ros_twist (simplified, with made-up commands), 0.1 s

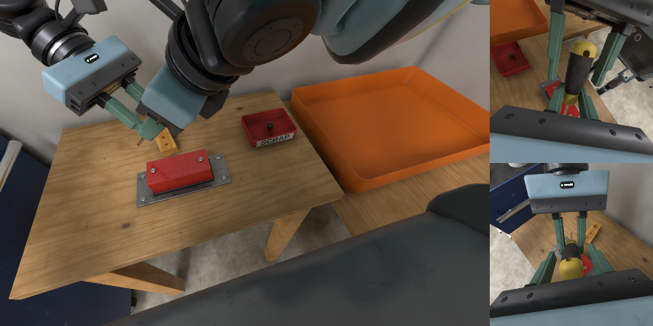R 452 29 208, 44 52 -73, 83 -55 12, 60. L 467 46 180, -46 -54 -71, -76 65 0, 27. Base. Camera 198 -22 400, 56 -17 -81, -30 -96 0

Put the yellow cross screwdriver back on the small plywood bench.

right_twist: {linear: {x: -0.017, y: -0.021, z: 0.031}, angular: {x: 0.00, y: 0.00, z: 0.00}}
right_gripper: {position: 0.060}
left_twist: {linear: {x: 0.000, y: 0.000, z: 0.000}, angular: {x: 0.00, y: 0.00, z: 0.00}}
left_gripper: {position: 0.000}
cmd_vel: {linear: {x: 0.000, y: 0.000}, angular: {z: 0.00}}
